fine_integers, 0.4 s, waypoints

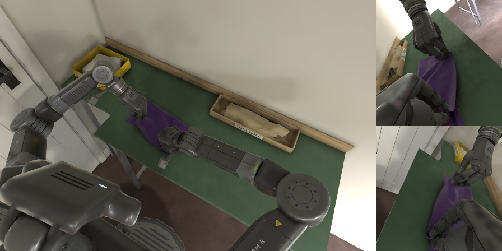R 437 62 16, 1 2 -100, 31 95 2, 0, tips 13 38 125, 24 49 125, 7 52 126, -10 43 56, -22 42 51. L 486 232 36, 0 -4 -100, -11 99 -4, 0, tips 14 -36 126, 24 -50 126, 4 -48 126, -10 -43 56, -22 -42 51. Base. Camera 146 -154 775, 47 23 -85, 49 -87 4
43663,6207,1620,4923,30953,285,0,1325,3789,12518,2355,4881,12519,702,5159,12566,-998,4284,5596,-2183,4176,5067,48595,23227,3558,-1700,31351,-552,0,1390,-3580,12580,2353,-5018,12570,401,-4765,12599,-1046,-4327,5566,-2204,-4192,5108,0,0,0

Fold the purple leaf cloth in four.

44344,6014,3620,4916,30934,422,0,1641,5982,11670,2057,3976,12158,555,4201,12053,-1013,4309,5589,-2132,4141,5086,49118,23520,4158,-1810,31306,-503,0,1734,-6010,11702,2098,-4046,12220,506,-3831,12061,-1066,-4362,5538,-2125,-4086,5235,-17,-70,0
